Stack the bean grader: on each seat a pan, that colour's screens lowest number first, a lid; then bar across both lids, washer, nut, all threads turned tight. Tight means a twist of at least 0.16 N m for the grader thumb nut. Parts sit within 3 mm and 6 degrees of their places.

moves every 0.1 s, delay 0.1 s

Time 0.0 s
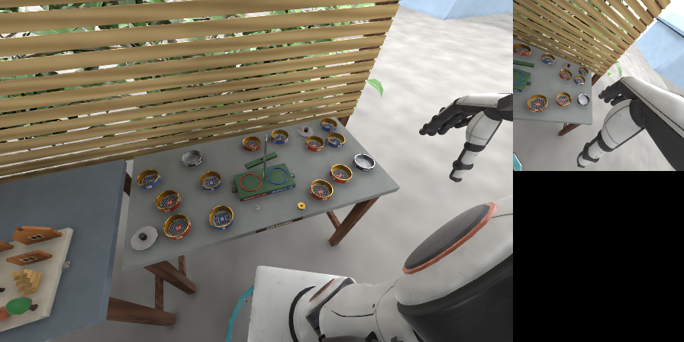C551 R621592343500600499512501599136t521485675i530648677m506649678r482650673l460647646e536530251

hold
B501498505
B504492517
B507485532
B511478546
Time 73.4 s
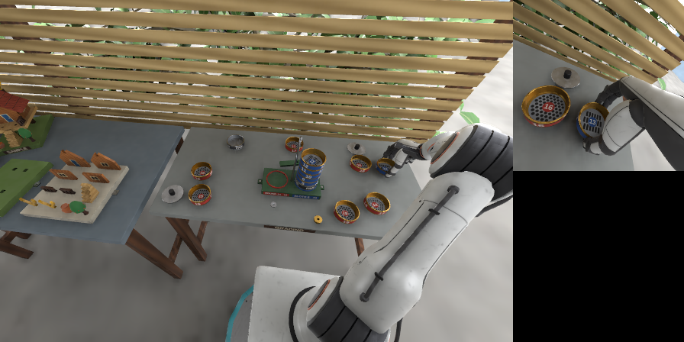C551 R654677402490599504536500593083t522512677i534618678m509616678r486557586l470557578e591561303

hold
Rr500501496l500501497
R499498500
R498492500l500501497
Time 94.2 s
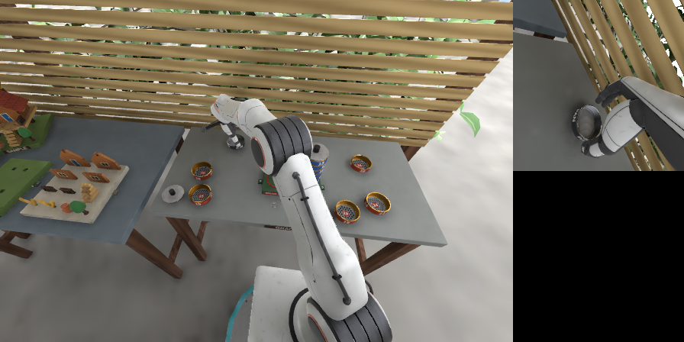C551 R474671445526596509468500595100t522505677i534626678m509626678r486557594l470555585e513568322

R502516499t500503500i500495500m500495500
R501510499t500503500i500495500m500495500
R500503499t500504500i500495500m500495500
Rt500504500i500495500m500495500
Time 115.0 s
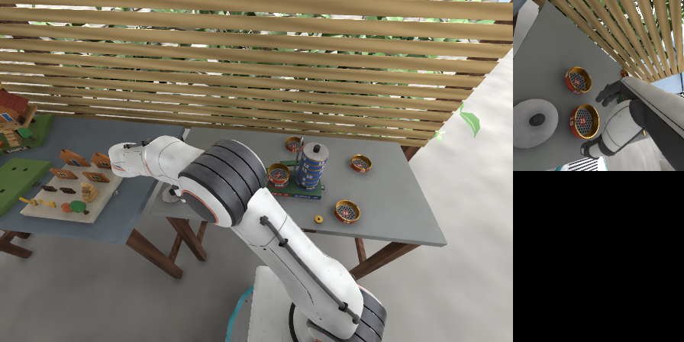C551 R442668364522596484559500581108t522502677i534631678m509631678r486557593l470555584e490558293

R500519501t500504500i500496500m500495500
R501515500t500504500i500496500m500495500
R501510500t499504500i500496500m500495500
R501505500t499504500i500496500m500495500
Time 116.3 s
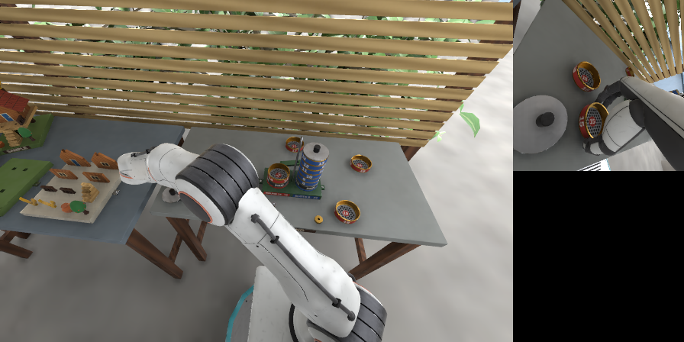C551 R442677365522596484559500581085t521512677i533618678m509619678r486557593l470556584e487562295

Rt501529497i499485499m500484498r500500496l501501496
Rr500501496
Rr500501496l500501497
R501498499t501529497r500501496l500501497
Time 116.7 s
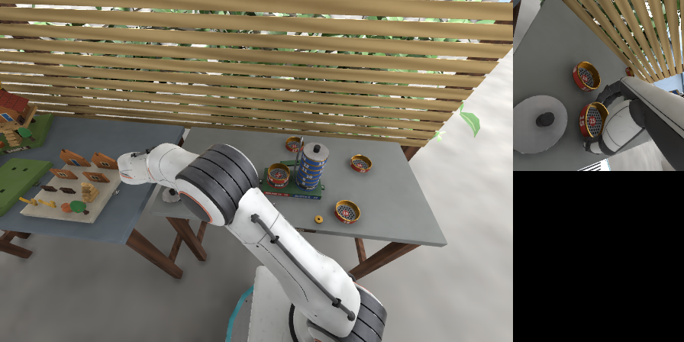C551 R442677365522596484559500581083t522514677i534618678m509619678r486558587l470557578e487563295

R501493499
R502486499r500501496l500501497
R510477501500499500500
R520472503500497500500r500501497l500501497
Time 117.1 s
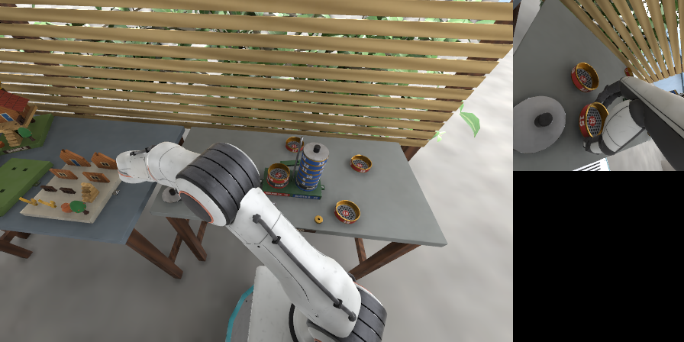C551 R442675365522596484559500581083t522513677i534617678m509619678r486559583l469558575e488561294

R532471506500494500500
R542475508500493500500r499502499
R547479509500492500500
R548481509500492499500
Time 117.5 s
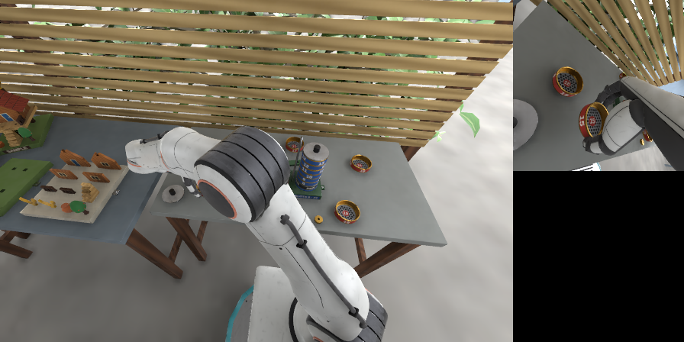C551 R455664368523596485552501585083t522513677i534617678m509619678r486560580l469559572e499550290

R548483508501492499500
R549484509501491499500
R549484509501491499500
R548485509500492499500
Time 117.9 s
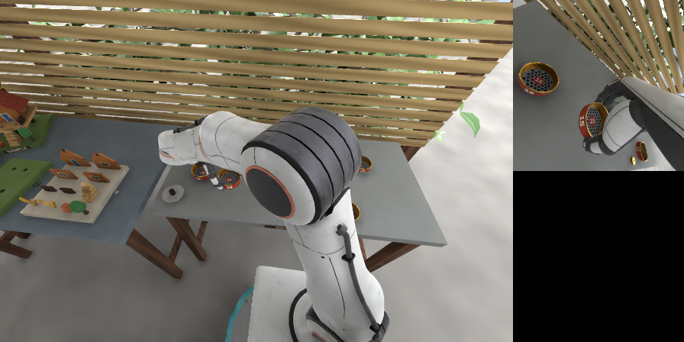C551 R476656372525596489540500592083t522513677i534617678m509619678r485561580l469559572e515539284

R549485508500492499500
R549486508501492500500
R549486509501492500500
R549488509501492499500
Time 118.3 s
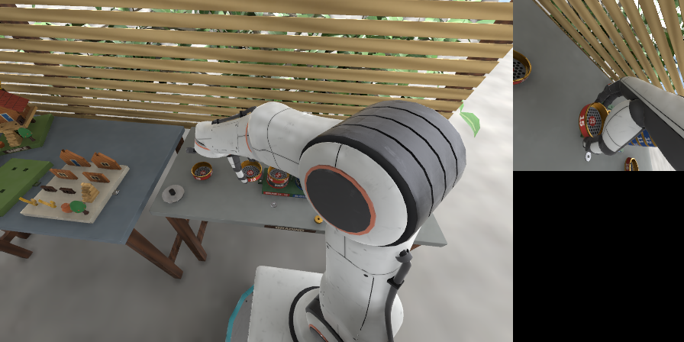C551 R497650377526596492528501596083t522513677i534617678m509619678r485561580l469559572e528533277

R548491509501492499500
R545495508501492499500
R535504506501494499500t500529497r500501499
R523511503501496500500
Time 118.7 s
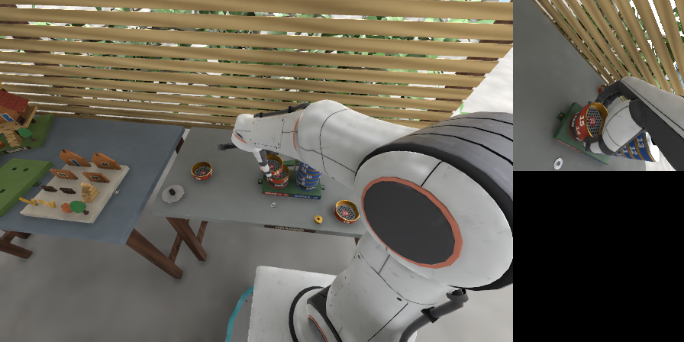C551 R517647381527596495515501599083t522513677i534617678m509619678r485561580l469559572e537531269

R511513501
R504511500
R500506500
hold
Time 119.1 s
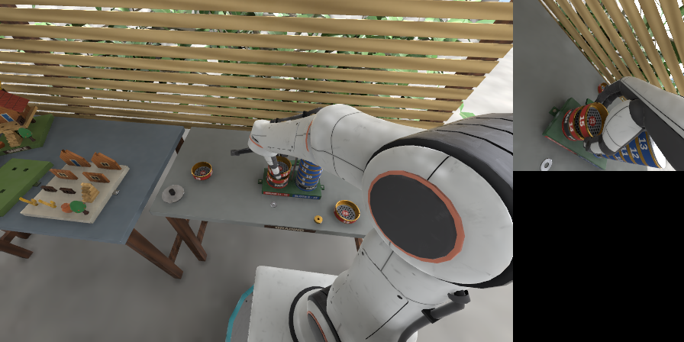C551 R524653382527596497511500599083t521513677i534617678m509619678r486561579l469559572e538531270

hold
hold
R500504499
R500509500
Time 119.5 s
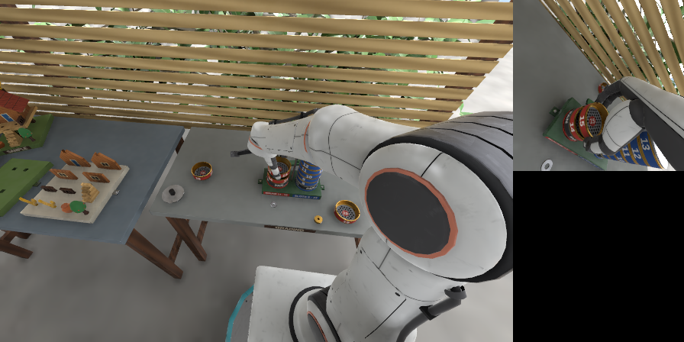C551 R523653382527596497512500599083t521513677i534617678m509619678r486561579l469559572e538531271

R500510500
R500507499
hold
R501500499
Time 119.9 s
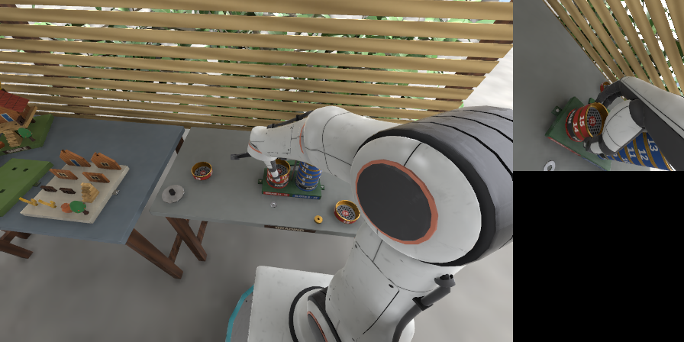C551 R523657382527596497512500599083t521513677i534617678m509619678r486561579l469559572e537531273

R501500499500500500500
hold
Rt501522498i499489499m500488498
Rt500508500i500496500m500496500
Rt500499500i500501500m500501500
Rt500499500i500502500
Rt500499500i500502500m500502500
R501499500t500498500i500502500m500502500
Rt500495500i500506500m500506500r500499502l500499502
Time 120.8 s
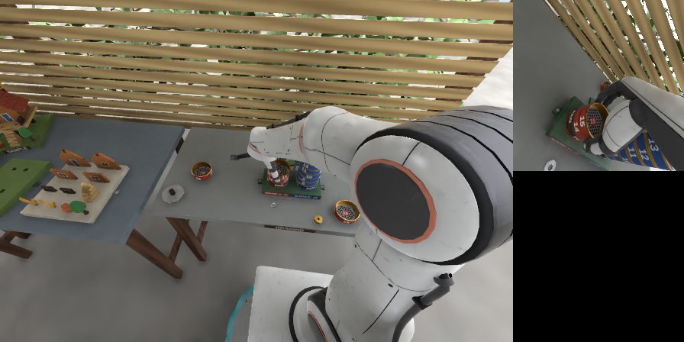C551 R523657382527596497512500599088t520511677i534620678m509621678r486561579l469559572e537532273

Rt501489500i500511500m500510500
R501495499t501492500r500497508l501497507
R501489499t501496500r500498505l501499504
R500481502r500496506l501498508
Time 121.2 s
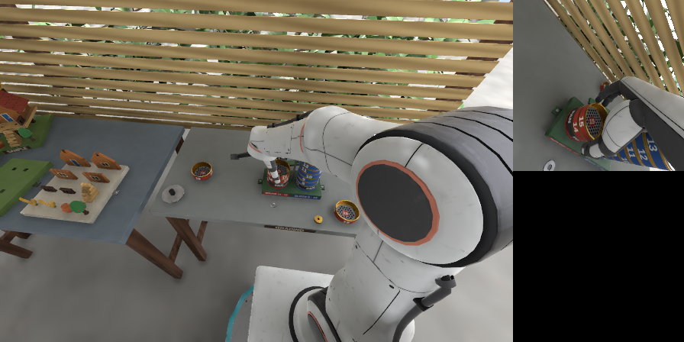C551 R523656382527596497512500599107t521501677i534630678m509631678r486559585l469557577e537531273

R498474507500501500500r500497505
R500475518500503500500l501499506
R506483530500504500500r500500503
R516492538500506500500r500501502
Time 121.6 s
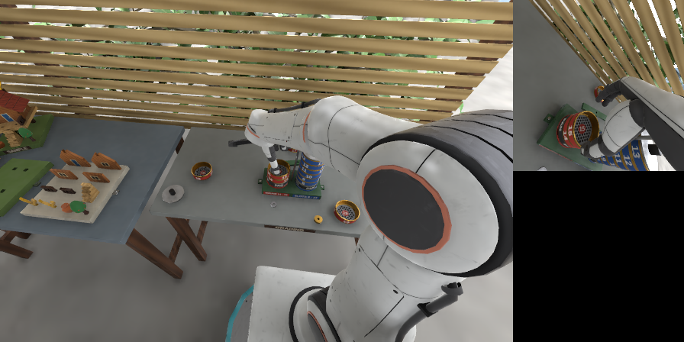C551 R523646388527596496514500599108t522501677i534631678m509631678r486555591l469555584e538531272

R527497542500508500500r500501502
R537501540500508500500r500501502
R544503536501508500500
R548504528502507499500
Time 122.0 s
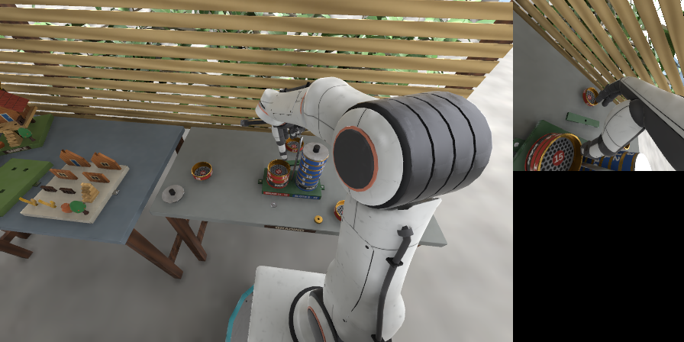C551 R535646405526596491525502597108t522502677i534631678m509631678r486556593l470556585e536535285

R551504522502505499500
R554506516502505499500
R556507511501505499500
R555508506501504499500
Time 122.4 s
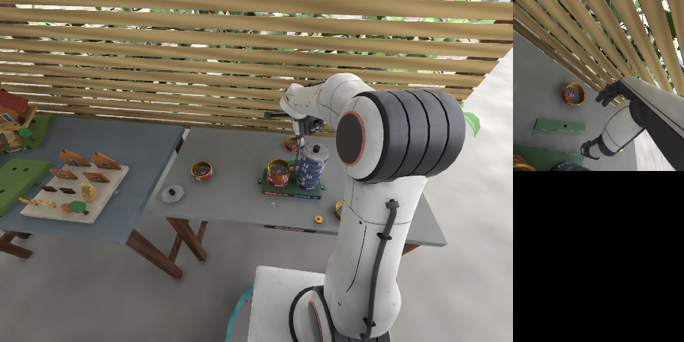C551 R557649415526596489534501594108t522502677i534631678m509631678r486557594l470556585e540539294

R555509501502504500500
R557511497502504499500
R557512495501505499500
R555514493501505499500
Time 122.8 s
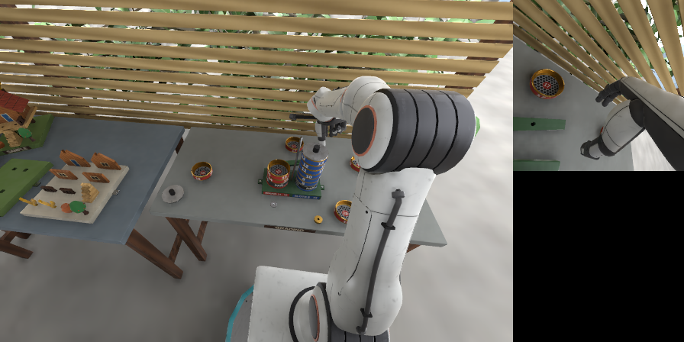C551 R581653415525596488540501592108t522502677i534631678m509631678r486557594l470556585e547541298

R553514492501505499500
R553515490500505499500
R554516489500505499500
R549516488501504499500
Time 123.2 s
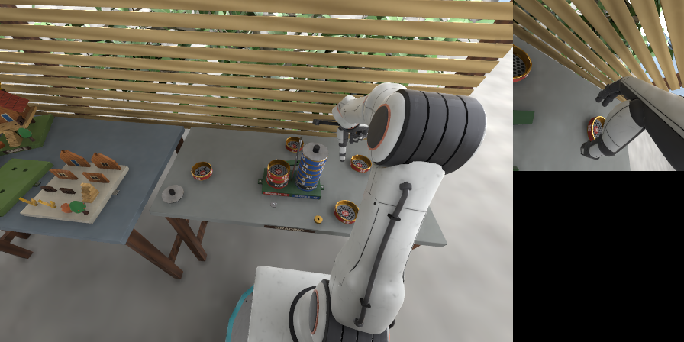C551 R604660412524596486547501588108t522502677i534631678m509631678r486557594l470556585e555544302

R544514489501504499500
R533510492
R521506494501502499500
R511503496
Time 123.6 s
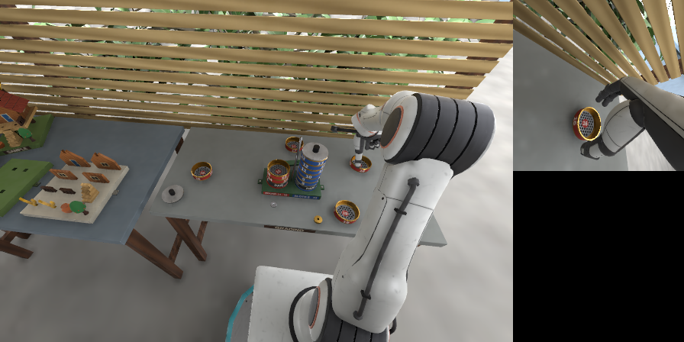C551 R621666408523596486551501586108t522502677i534631678m509631678r486557594l470556585e562547304

R504501498
hold
hold
hold
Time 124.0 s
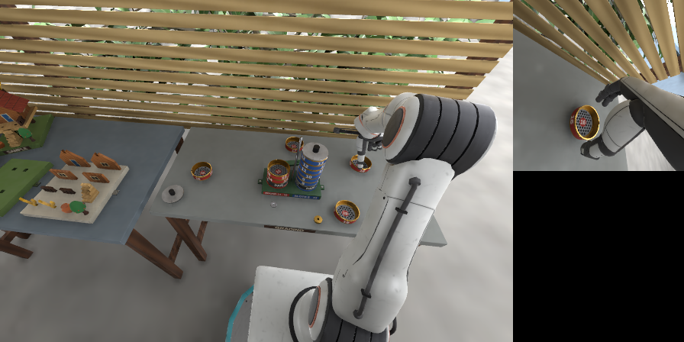C551 R623667408523596486552500586108t522502677i534631678m509631678r486557594l470556585e563547305

hold
R499499499
R498499499
hold
hold
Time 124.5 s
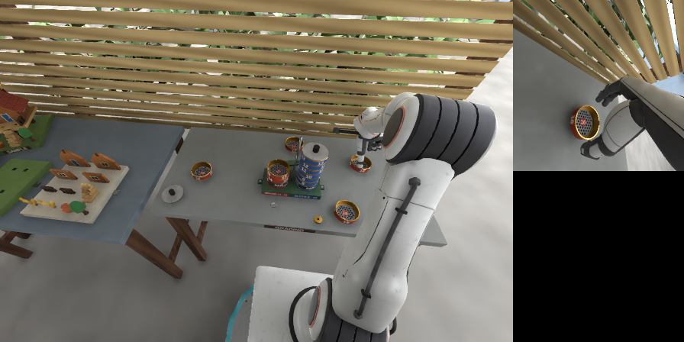C551 R623667408524596486552500586108t522502677i534631678m509631678r486557594l470556585e563547304

hold
R501505500t500505500i499495500m500495500
R502513500
R502519500t500505500i500495500m500495500
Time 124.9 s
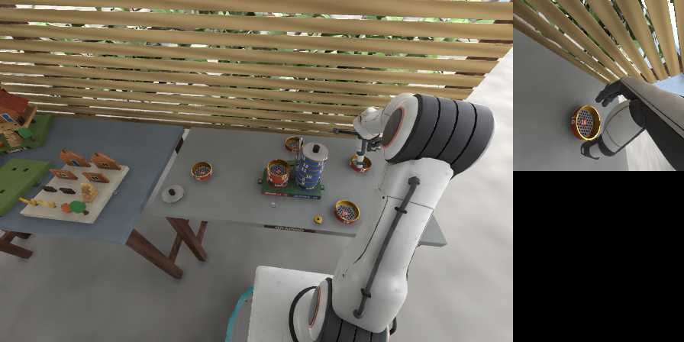C551 R623669408524596486552500586103t522504677i534628678m509629678r486557594l470556585e563547305

R502519500t500505500i500495500m500495500
R501516499i500495500m500495500
R500511499t500504500i500495500m500495500
R500504499t500504500i500495500m500495500
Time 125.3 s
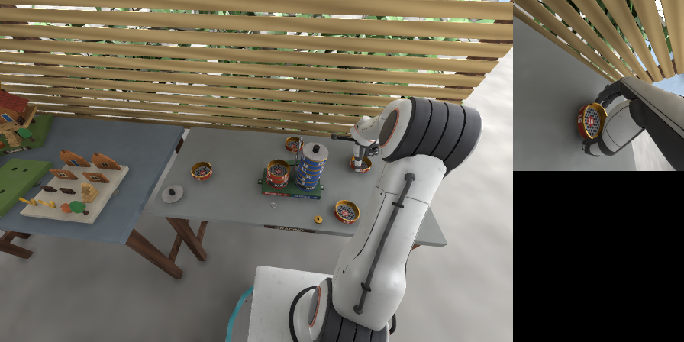C551 R624677408523596486552500586091t522509677i533622678m509622678r486557594l470556585e565551308

Rt500504500i500495500m500495500
Rt499500500i500495500m500495500
Rt500509500m500496499r500501499l500500499
Rt501521499i499492500m500492499r500500496l501500496
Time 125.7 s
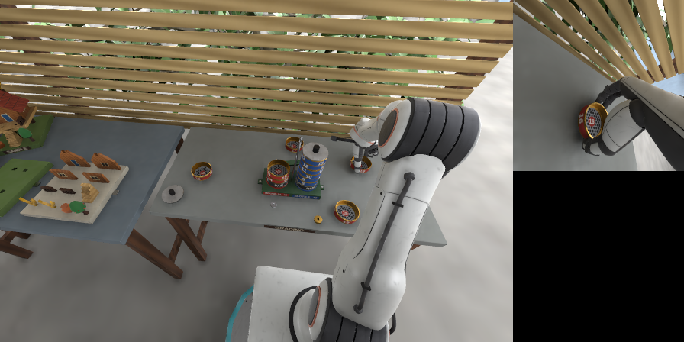C551 R624677408524596486552500586086t521510677i534617678m509618678r486557594l470556585e565551309

Rt502531497i499489499m500489497
R500498499i499488499m500488498r500500496l501501496
R500493499t501530497i499485499m500485498r500500496l501501496
R498486499r500500496
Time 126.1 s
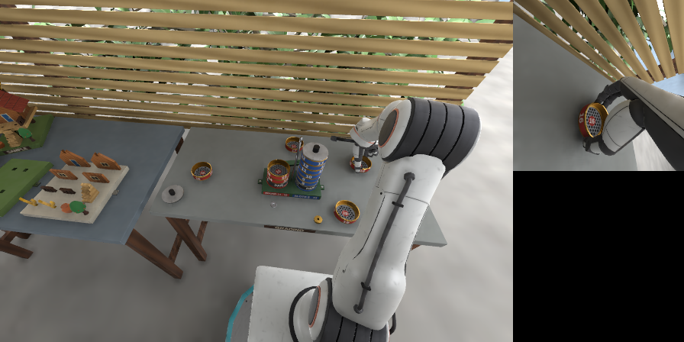C551 R624677408523596486552500586083t522513677i534618678m509619678r486557589l470556580e565551309

R489477500500499500500m500485497r500501496l500501497
R478472502r500501496l500501497
R466472503500499500500
R457477503499498500500t502530497r499501496l500501497
